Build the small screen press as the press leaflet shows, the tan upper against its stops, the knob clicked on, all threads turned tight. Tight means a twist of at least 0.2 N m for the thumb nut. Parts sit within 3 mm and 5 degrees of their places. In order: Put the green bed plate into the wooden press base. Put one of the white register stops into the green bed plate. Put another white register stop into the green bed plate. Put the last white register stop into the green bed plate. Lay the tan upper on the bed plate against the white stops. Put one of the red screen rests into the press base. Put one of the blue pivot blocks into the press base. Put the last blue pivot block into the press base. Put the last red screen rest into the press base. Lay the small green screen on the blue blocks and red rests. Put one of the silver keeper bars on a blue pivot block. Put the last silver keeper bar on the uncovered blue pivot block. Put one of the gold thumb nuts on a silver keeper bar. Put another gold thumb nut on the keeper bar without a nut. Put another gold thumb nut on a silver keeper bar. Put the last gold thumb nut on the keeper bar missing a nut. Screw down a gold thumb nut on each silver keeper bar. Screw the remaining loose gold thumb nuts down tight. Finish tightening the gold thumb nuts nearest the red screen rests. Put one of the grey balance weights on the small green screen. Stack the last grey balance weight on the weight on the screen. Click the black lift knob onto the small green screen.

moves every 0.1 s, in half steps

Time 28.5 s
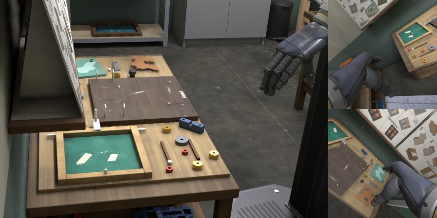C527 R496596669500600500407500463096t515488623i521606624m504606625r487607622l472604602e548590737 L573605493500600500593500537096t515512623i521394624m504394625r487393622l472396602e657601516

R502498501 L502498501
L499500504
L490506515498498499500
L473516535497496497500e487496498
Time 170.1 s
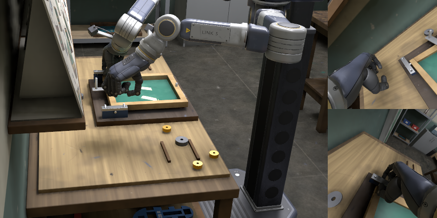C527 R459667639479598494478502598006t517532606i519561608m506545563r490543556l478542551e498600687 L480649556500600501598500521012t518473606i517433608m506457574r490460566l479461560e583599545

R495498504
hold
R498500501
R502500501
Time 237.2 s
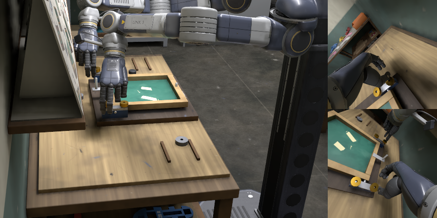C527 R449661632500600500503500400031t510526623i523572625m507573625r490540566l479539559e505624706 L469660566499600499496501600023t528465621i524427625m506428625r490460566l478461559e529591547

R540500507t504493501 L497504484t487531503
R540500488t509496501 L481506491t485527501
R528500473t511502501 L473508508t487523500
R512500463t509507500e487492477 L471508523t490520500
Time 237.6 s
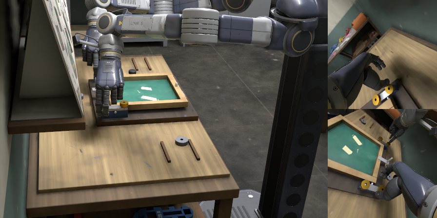C527 R456661632500600500503500400046t514512625i523572625m507573625r490540566l479539559e507627709 L465660562499600499496501600037t514479624i524427625m506428625r490460566l478461559e528593548

R492500465t505510500 L482508539
R474498476t500511499 L496508549
R467498495t497509499 L513506550t500524500
R469500515t495505499 L525506551t501529501e498496509
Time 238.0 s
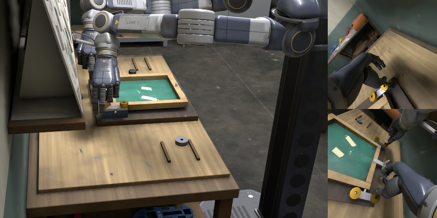C527 R451661626500600501503501400034t520523624i523572625m507573625r490540566l479539559e504624703 L464660565499600499496501600025t512468623i524427625m506428625r490460566l478461559e527594552

R484500532t496500500 L523506552t500535501
R499498540t496497500 L516506554t496540502
R516498539t498494501 L510504549t493546501
R527500534t500492501 Lt491549501
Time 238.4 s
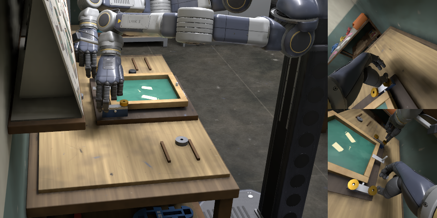C527 R450661632500600500503500400031t514526623i523572625m507573625r490540566l479539559e505625706 L465660569499600498495502600022t521465622i524427625m506428625r490460566l478461559e526593553

R523498529t501492501 L508506533t490547500
R511498524t503492501 Lt490541499
R504498515 Lt489535498
Rt503493501 Lt488532498
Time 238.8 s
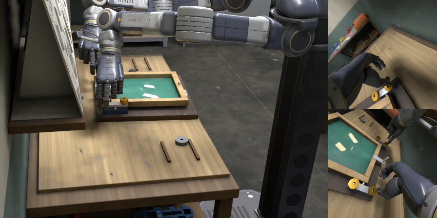C527 R452661636500600500503500400034t513523624i523572625m507573625r490540566l479539559e507626710 L465660570499600498495502600032t521475624i524427625m506428625r490460566l478461559e526592553

Lt487529499
Lt487526499
Rt504494501 Lt487525499
Lt487525499
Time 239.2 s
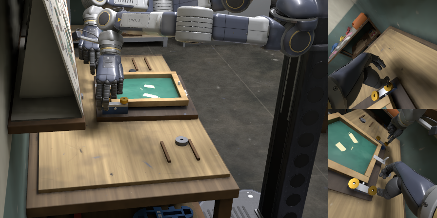C527 R452661636500600500503500400036t513521624i523572625m507573625r490540566l479539559e507626710 L465660570499600499495501600031t519474623i524427625m506428625r490460566l478461559e526593553

Rt505494501 Lt486525499
Lt486524499
Rt505497501
Rt505498500 Lt486524500
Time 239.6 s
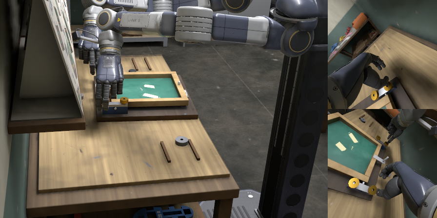C527 R452661636500600500503500400039t514518625i523572625m507573625r490540566l479539559e507626710 L465660570499600499495501600030t518472622i524427625m506428625r490460566l478461559e526593553

Rt505499500 Lt486523500
hold
Rt505500500 Lt488523500
R505500503
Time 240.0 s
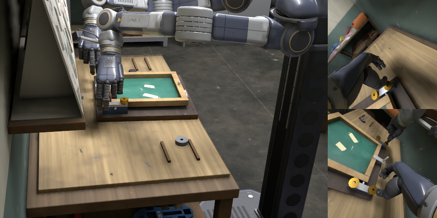C527 R452661636500600500503500400038t514519625i523572625m507573625r490540566l479539559e507626710 L465660571499600499495501600028t513471621i524427625m506428625r490460566l478461559e526593553

Rt506500500 Lt492524501
Rt506500500 Lt494524501
Rt506501500 Lt499524502
Lt503519502
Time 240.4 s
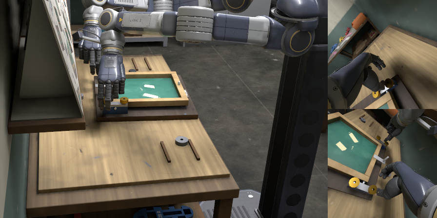C527 R452661637499600500503500400037t514521624i523572625m507573625r490540566l479539559e507626710 L467661572500600500497500600041t501483621i524427625m506428625r490460566l478461559e526593553

Rt507500500 Lt509509502
Lt512499501
Lt512493501
Lt512490500
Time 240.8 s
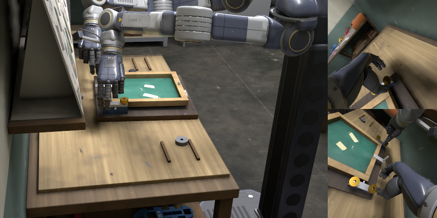C527 R452661637500600500503500400035t515523624i523572625m507573625r490540566l479539559e507626710 L466661574500600500497500600049t508492623i524427625m506428625r490460566l478461559e526593554

Lt512489500
Rt507497501 Lt511486500
Lt511484500
R506488498 L497486490t510482500
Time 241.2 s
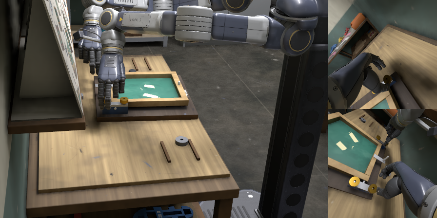C527 R452661637500600500503500400035t515522624i523572625m507573625r490540566l479539559e507626710 L467661575500600500498500600048t513491624i524427625m506428625r490460566l478461559e526593554

R506470498t507497501e494482500 L499468490t509480499
R507460496e492474500 L499460488t508478498
R507464496t505498500 L503466489t504481498
R505478496500500500500t498500499 L503480497t496501501
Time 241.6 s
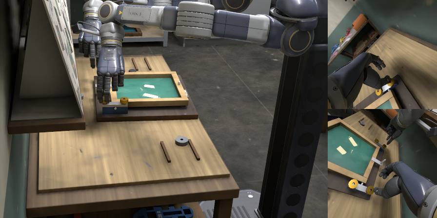C527 R452655637500600500503500400038t521519625i523572625m507573625r490540566l479539559e506622710 L466655573500600500497500600028t522470623i524427625m506428625r490460566l478461559e526590554

Rt495502499 Lt494507502
R500498500t495502500 L501498502t494508501
Rt497501500
hold
